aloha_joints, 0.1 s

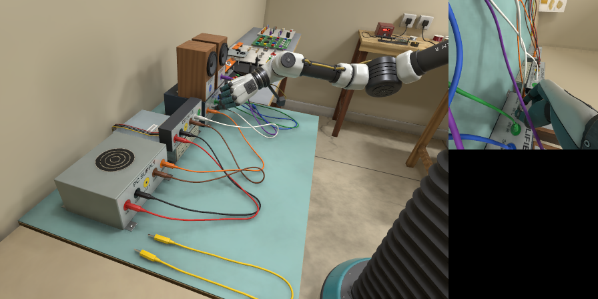R joints 25 40 73 72 -40 -103, 623 -505 55, 73 -39 -56, 52 85 8, 0, tips 19 36 124, 16 56 125, 7 45 63, -10 43 56, -22 42 51. Torso joints 338. Base. Camera 806 275 464, -21 -78 -59, -97 22 6
[0.429, 0.694, 1.268, 1.252, -0.691, -1.790, 0.00, 0.019, 0.036, 0.124, 0.016, 0.056, 0.125, 0.007, 0.045, 0.063, -0.010, 0.043, 0.056, -0.022, 0.042, 0.051, 0.338, 0.000, 0.000, 0.000]

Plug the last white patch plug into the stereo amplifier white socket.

[0.451, 0.688, 1.248, 1.245, -0.695, -1.800, 0.00, 0.020, 0.068, 0.109, 0.023, 0.025, 0.108, 0.007, 0.045, 0.063, -0.011, 0.042, 0.056, -0.022, 0.042, 0.051, 0.338, 0.000, 0.000, 0.000]
